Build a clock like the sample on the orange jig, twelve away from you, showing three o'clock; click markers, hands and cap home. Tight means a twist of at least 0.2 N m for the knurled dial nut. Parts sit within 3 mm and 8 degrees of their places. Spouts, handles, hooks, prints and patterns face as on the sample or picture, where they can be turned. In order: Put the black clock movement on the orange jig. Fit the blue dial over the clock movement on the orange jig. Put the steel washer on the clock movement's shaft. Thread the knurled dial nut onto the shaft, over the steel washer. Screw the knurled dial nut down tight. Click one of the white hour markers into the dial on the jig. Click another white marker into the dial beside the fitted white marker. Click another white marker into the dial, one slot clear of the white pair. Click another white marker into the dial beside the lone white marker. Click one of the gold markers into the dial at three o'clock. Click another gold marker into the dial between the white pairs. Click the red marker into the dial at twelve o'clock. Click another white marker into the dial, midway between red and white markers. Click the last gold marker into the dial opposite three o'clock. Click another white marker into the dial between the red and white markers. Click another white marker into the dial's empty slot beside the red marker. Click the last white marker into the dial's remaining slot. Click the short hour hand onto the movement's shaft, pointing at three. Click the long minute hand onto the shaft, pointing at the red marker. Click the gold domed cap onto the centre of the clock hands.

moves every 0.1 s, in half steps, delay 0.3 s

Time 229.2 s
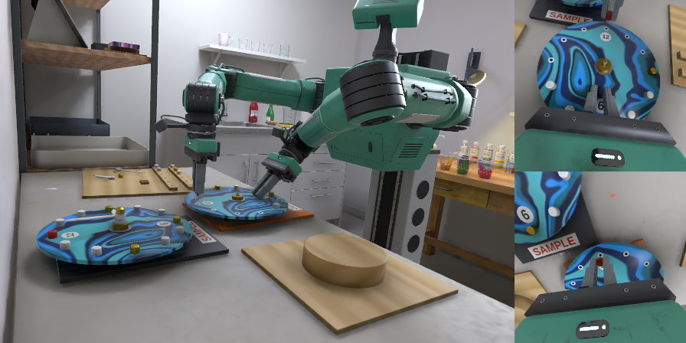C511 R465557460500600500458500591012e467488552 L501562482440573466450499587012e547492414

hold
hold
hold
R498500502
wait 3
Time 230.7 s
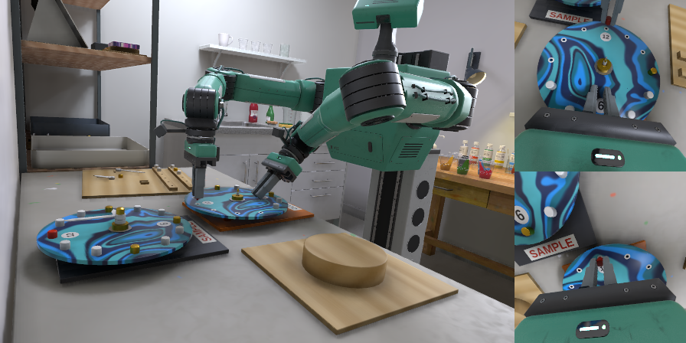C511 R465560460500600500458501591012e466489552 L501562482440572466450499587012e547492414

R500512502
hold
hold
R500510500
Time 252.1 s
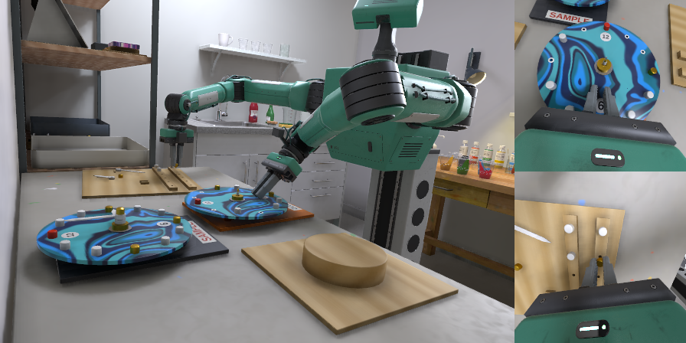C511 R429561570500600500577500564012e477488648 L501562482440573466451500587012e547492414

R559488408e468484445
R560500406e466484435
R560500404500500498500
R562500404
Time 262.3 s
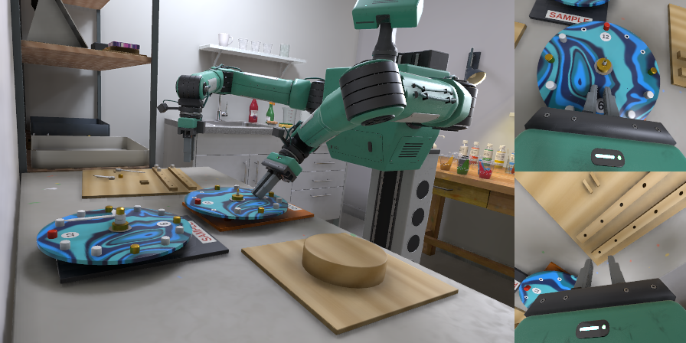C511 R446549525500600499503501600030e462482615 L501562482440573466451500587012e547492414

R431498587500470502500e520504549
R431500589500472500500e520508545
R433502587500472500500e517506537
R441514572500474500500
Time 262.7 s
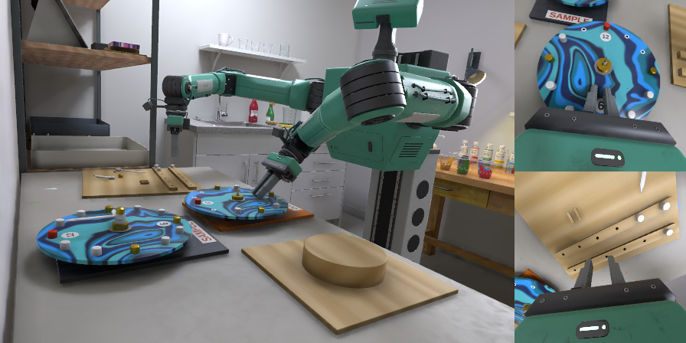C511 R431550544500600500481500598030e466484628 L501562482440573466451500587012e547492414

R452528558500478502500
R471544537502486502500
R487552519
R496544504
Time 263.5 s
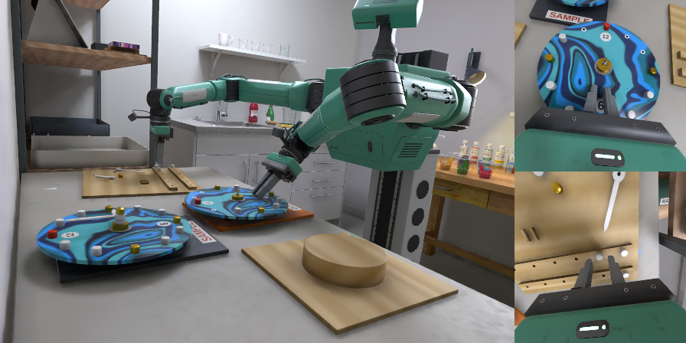C511 R415561565500600500459500591030e470489638 L501562482440573466451500587012e547492414

R500498498
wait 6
R502498496
hold
R502498498
hold
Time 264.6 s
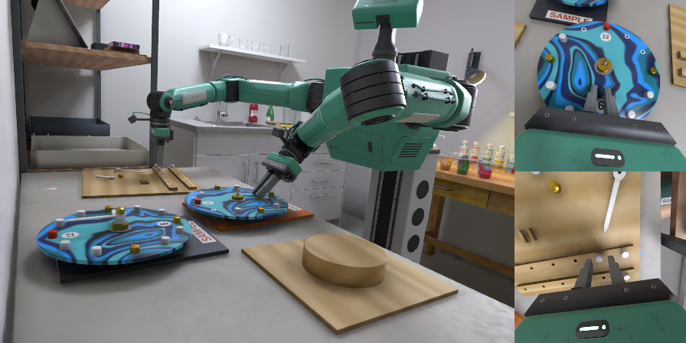C511 R415562565500600500459500591030e470490638 L501562482440573466451500587012e547492414

hold
R502510498 L502520498
R504520498500498500500 L502518498
R504524498 L502514498
R502520498 L502512498
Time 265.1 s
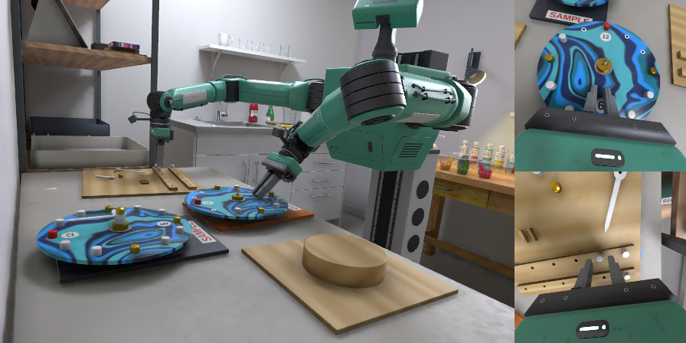C511 R415562565500600500459500591030e470490638 L501562482440573466451500587012e547492414

R502512498
hold
R502498500
R500498500500500500470
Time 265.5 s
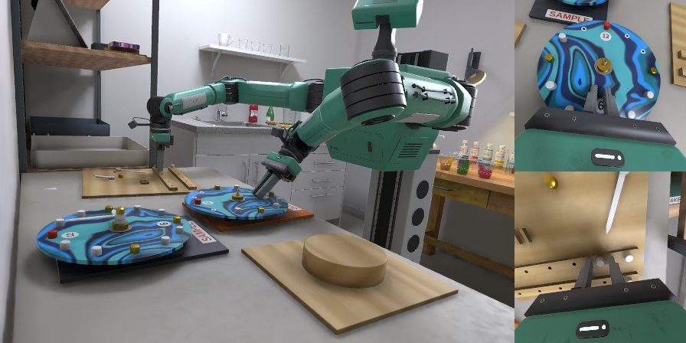C511 R415567564500600500458500591030e470491637 L501562482441573466451500587012e548492414

hold
hold
hold
R502496498
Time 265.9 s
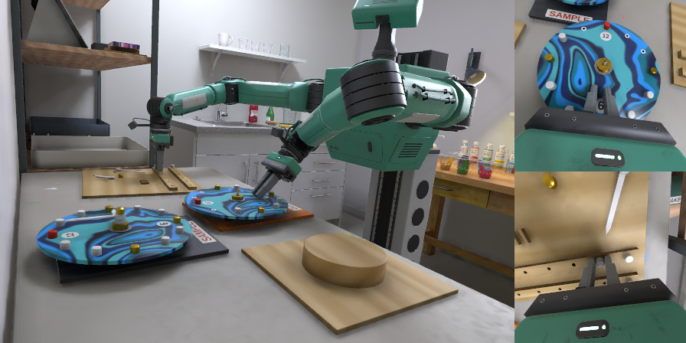C511 R415567564500600500458500591013e470492637 L501562482441573467451500587012e548492414

R502486498
R502470498
R504444498
R508424490e500472498
R519426465e493468484
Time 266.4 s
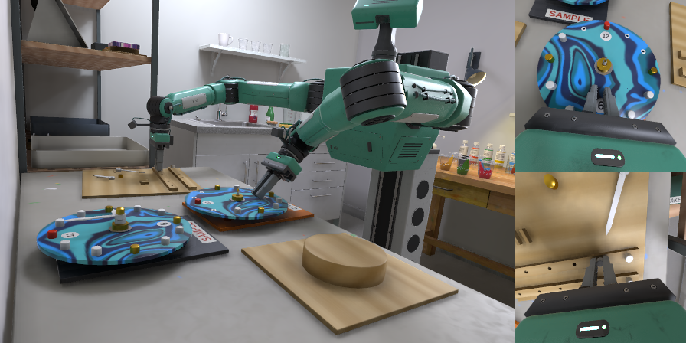C511 R415566564500600500458500591012e470491637 L501562482441574467451500587012e548492414

R534444439
R545472418
R552488404
R554498400
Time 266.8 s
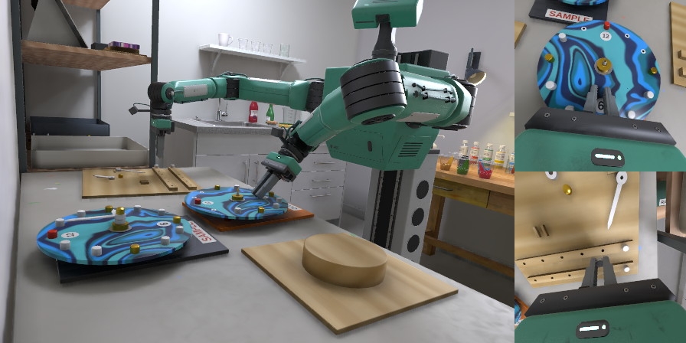C511 R417553561500600500458500591012e470486637 L501562482441573466451500587012e548492414

R554500400
R554500398e475494425
R556498398e477492419
R554498400e481492421
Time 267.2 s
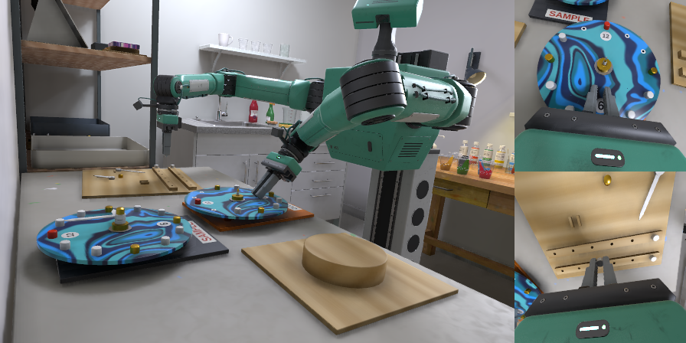C511 R427550543500600500458500591012e466485627 L501562482441573467451500587012e548492414

R554498400e483498415
R554498400e487496412
R554498398
R554498398
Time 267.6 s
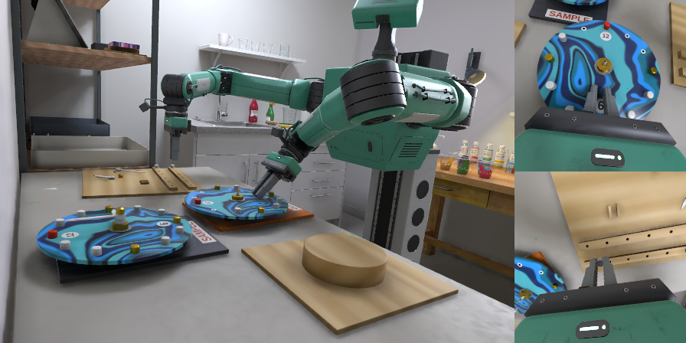C511 R438550522500600500458500591012e461483611 L501562482441573467451500587012e548492414

R554500400
R554500400
R554500400
R554498400e514500401
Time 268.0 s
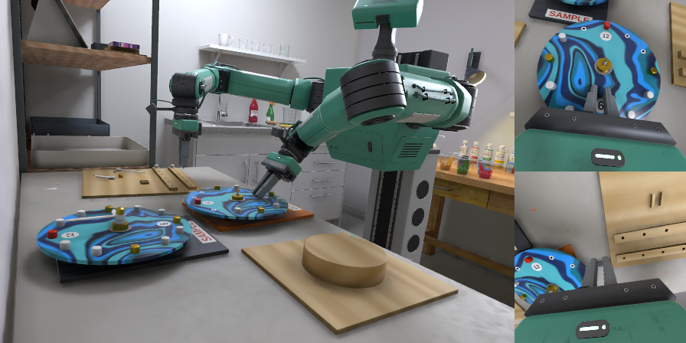C511 R449549501500600500458500591012e459482593 L501562482441573467451500587012e548492414

R552498400e520498399
R552498400
R554500402
R550506406
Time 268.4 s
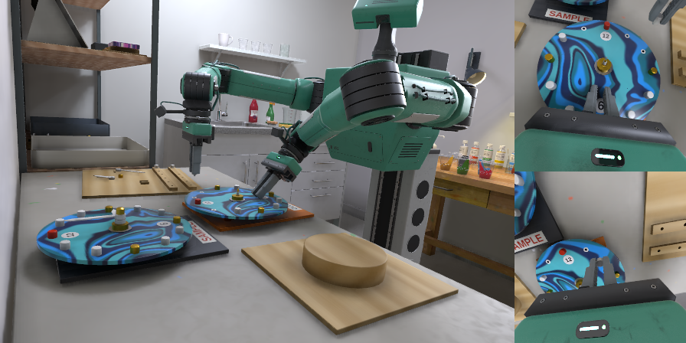C511 R461550480500600500458500591012e461483572 L501562482441573467451500587012e548492414

R545514418
R532530443
R519542467
R507540486
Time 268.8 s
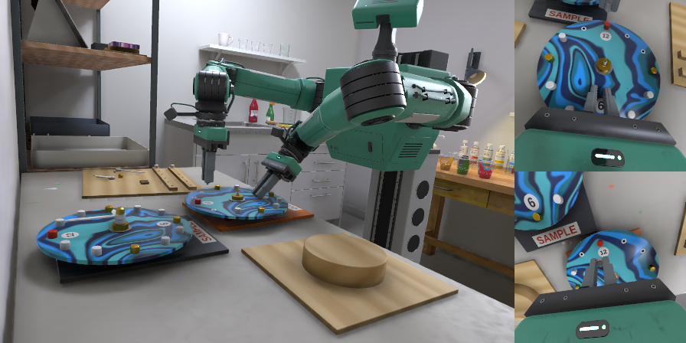C511 R472550459500600500458500591012e467484551 L501562482441573467451500587012e547492414

R502526496
R500512500
hold
hold
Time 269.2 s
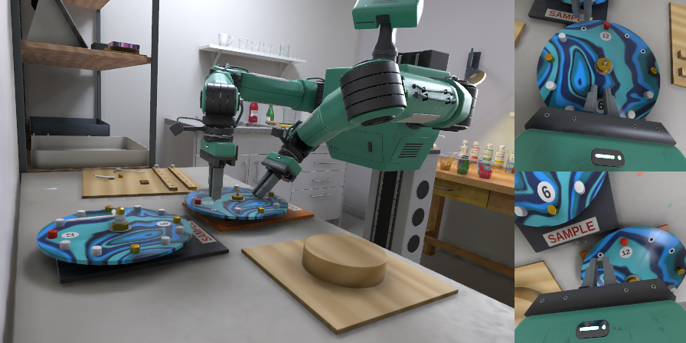C511 R476557450500600500458500591012e471488542 L501562482441573467451499587012e547492414

hold
hold
R500498502
R500498504
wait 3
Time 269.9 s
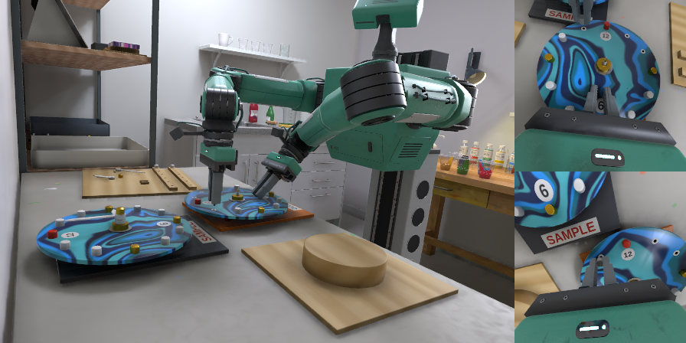C511 R476559450500600500458500591012e471489542 L501562482441573467451499587012e548492414

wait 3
R500504502
R500510502
R500514502
R500514500
R500514500
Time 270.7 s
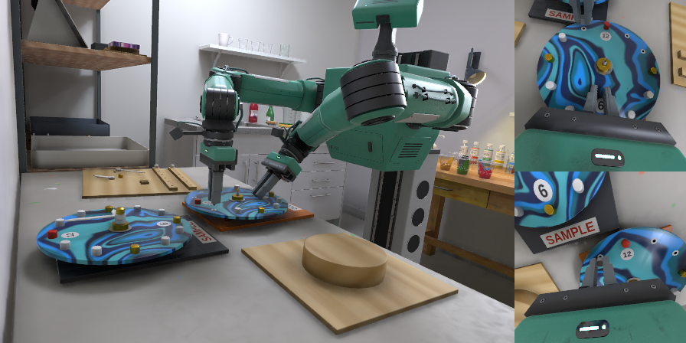C511 R476559451500600500458500591012e471489543 L501562482441573467451499587012e548492414

R500512500
hold
hold
R500510502
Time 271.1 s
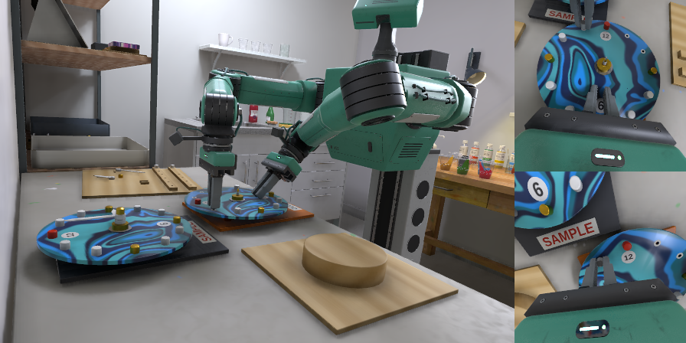C511 R476562451500600500458500591012e471491542 L501562482441573467451499587012e548492414

R500516502
R500522502
R500526502
hold
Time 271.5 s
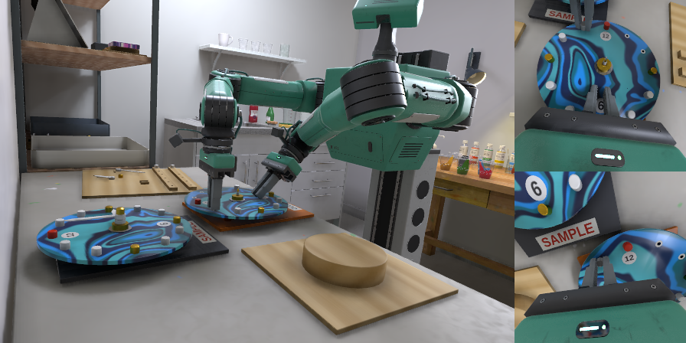C511 R476563451500600500458500591012e471491542 L501562482441573467451500587012e548492414

hold
R500518502
R500508502
R500500502
R500494502
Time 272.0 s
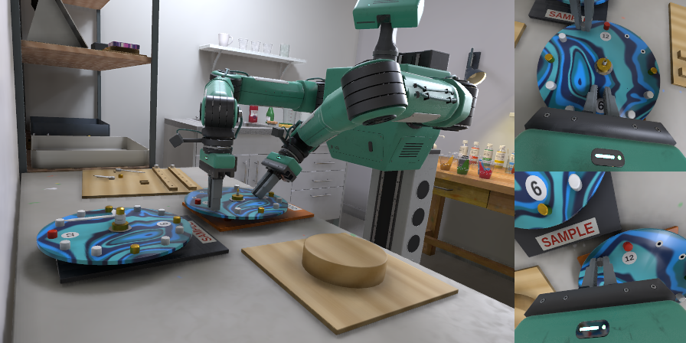C511 R476563451500600499458501591012e471492542 L501562482441573467451500587012e548492414

R500492502
hold
hold
hold
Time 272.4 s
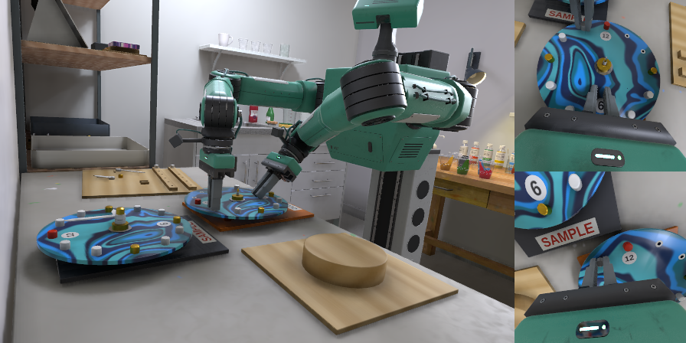C511 R476563451500600500458500591012e471492542 L501562482441573467451499587012e548492414

hold
R500498502
R500500502500500500513
hold
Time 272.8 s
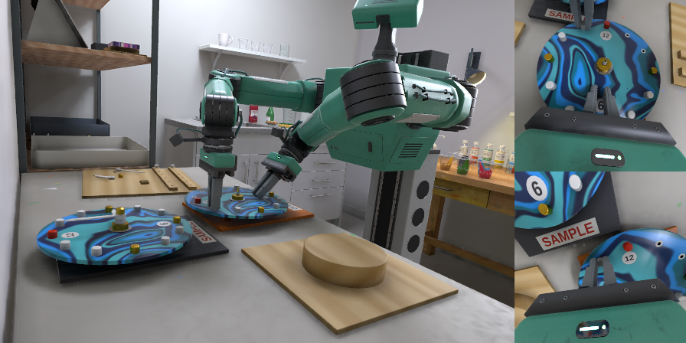C511 R476563451500600500458500591012e471491543 L501562482441574467451499587012e548492414

hold
hold
R502498500
R502488500
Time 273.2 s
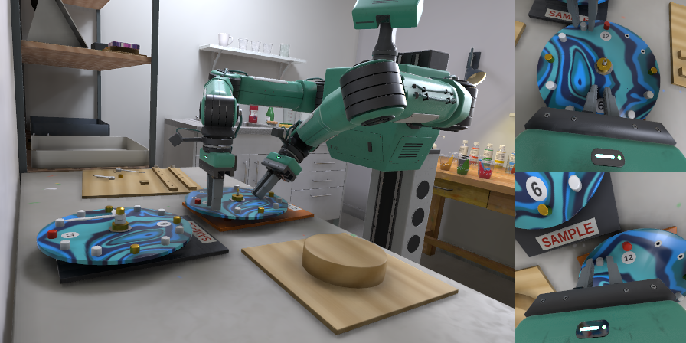C511 R476563451500600500458500591025e471491543 L501562482441573467451500587012e548492414

R500472502500500500505
R496450512
R491436526
R478446557e476464555
R467470585e469472575
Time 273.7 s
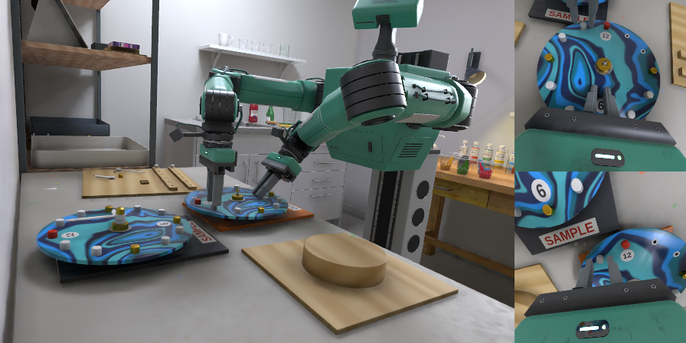C511 R476560451500600500458500591026e471490543 L501562482441573467451499587012e548492414

R462488602e466486593
R460496606
R460498606
R460502608
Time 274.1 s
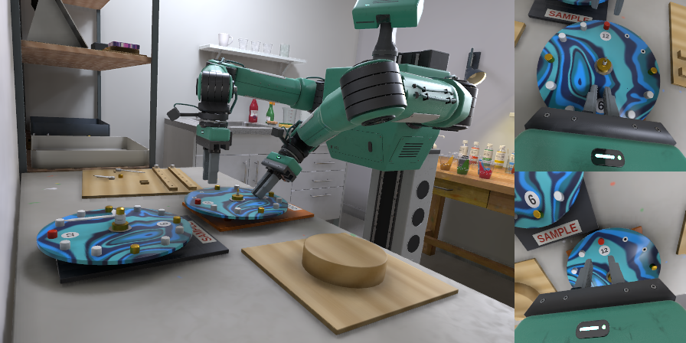C511 R471550464500600500458500591030e466483554 L501562482441573467451499587012e548492414

R460500606
R458500606
R458500606
R460500606e504496598
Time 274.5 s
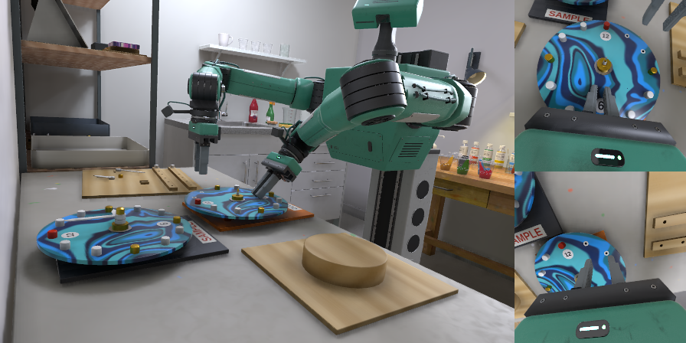C511 R462550486500600499458501591030e460482576 L501562482441573467451500587012e548492414

R462498604
R462498604
R460500604
R460500604
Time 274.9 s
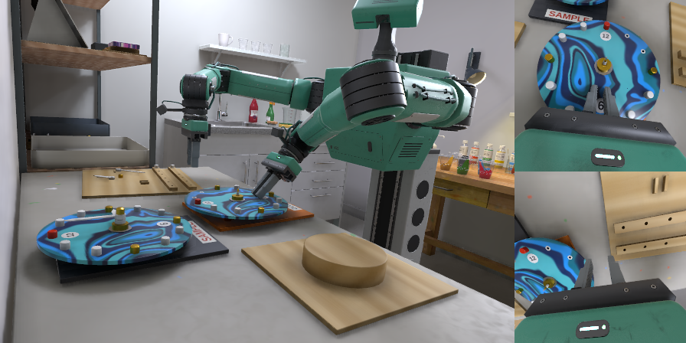C511 R453550508500600499458501591030e459482598 L501562482441573467451500587012e548492414

R460498604
R460498606e529504583
R460498604e531502575
R460500604e533506571
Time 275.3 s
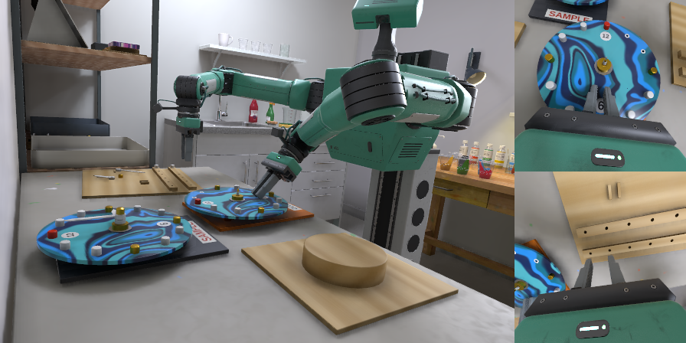C511 R444550530500600499458501591030e463483619 L501562482441573467451500587012e548492414

R460500602e535506567
R460498604
R460498604
R460502602
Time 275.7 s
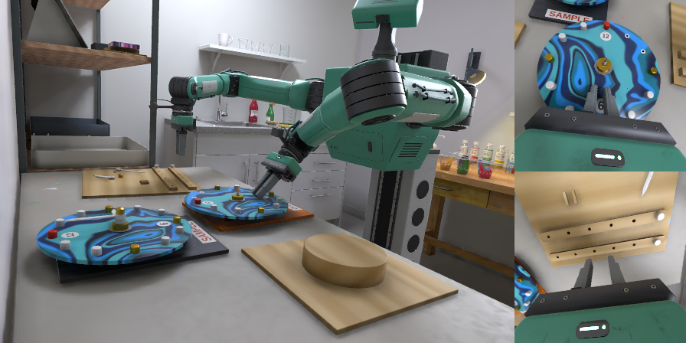C511 R435550552500600500458500591030e470484636 L501562482441573467451500587012e548492414

R465512589
R473526573
R484542545
R491550522
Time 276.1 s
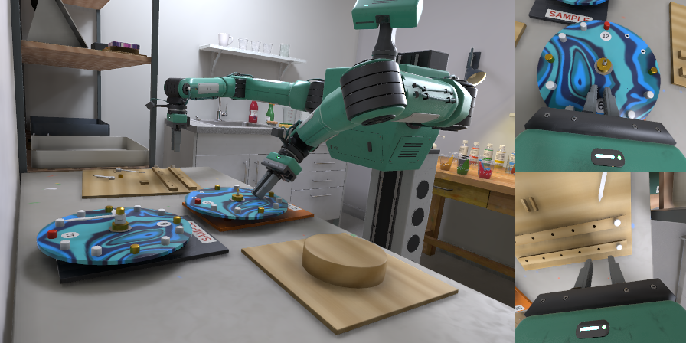C511 R427550574500600500458500591030e478487650 L501562482441573467451500587012e548492414

R498544506
R502528500
R502512498
hold
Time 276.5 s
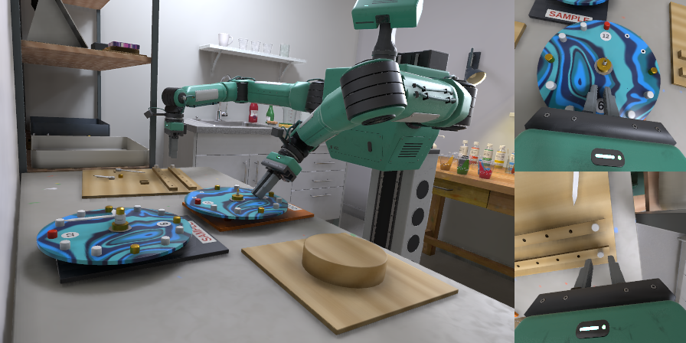C511 R423559583500600500458500591030e481490654 L501562482441573467451500587012e548492413

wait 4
R502498496
hold
hold
hold
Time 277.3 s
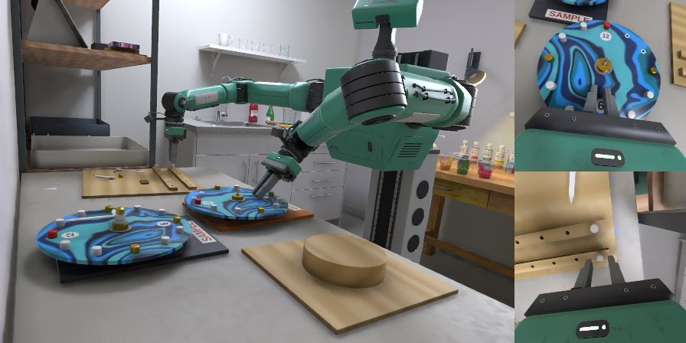C511 R423562583500600500458500591030e481491654 L501562482441573467451500587012e548492414

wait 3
R500504500
R500510500
R500518500
R502520500e498498496
R502518500
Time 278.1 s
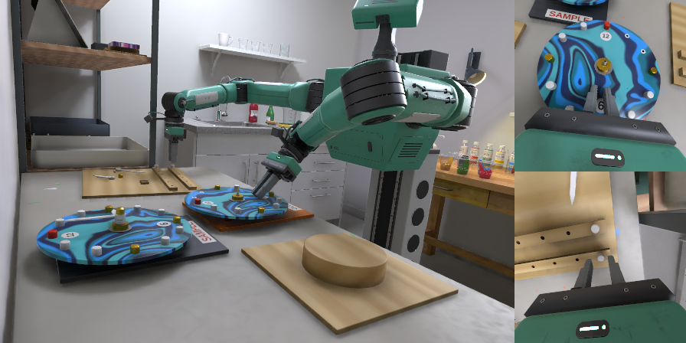C511 R423562582500600500458500591030e481491654 L501562482441573467451500587012e548492414

R502510500
hold
R502500500
R500498498500500500470
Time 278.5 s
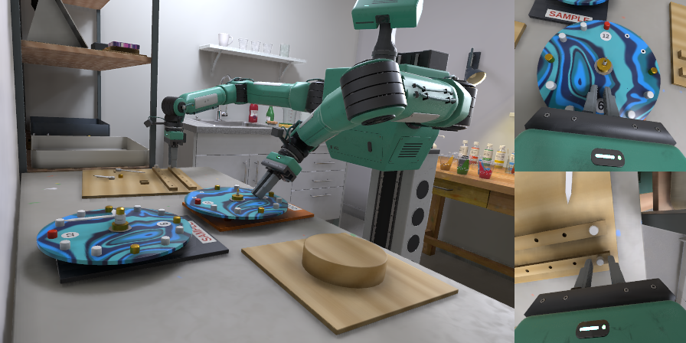C511 R423566583500600500458500591030e480491653 L501562482441573467451500587012e548492414

hold
hold
hold
R502496500
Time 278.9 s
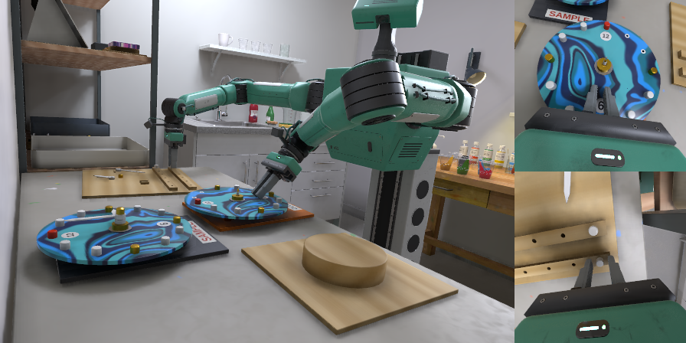C511 R423567583500600500458500591021e480491653 L501562482441573467451500587012e548492414

R502486500
R502470498
R504444496
R506424490
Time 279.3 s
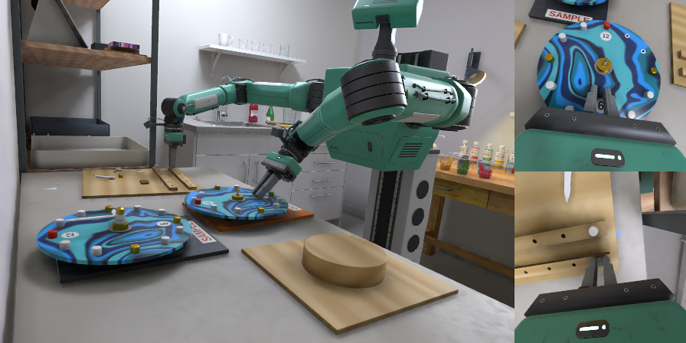C511 R423567583500600500458500591012e480491653 L501562482441573467451500587012e548492414

R513426465
R522444437
R531468411e466480453
R536488399
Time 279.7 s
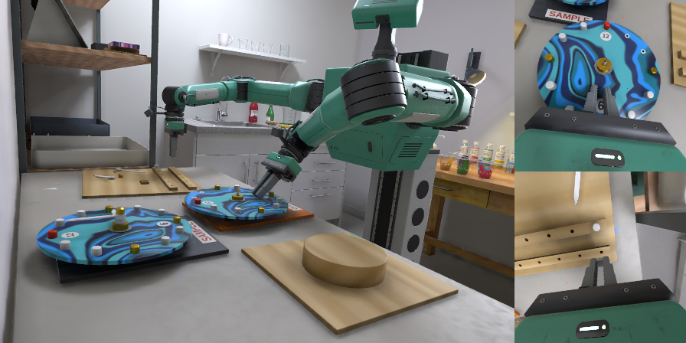C511 R424555581500600500458500591012e481489654 L501562482441573467451500587012e548492414

R538498392
R540500394
R540498392
R538498392e461490417
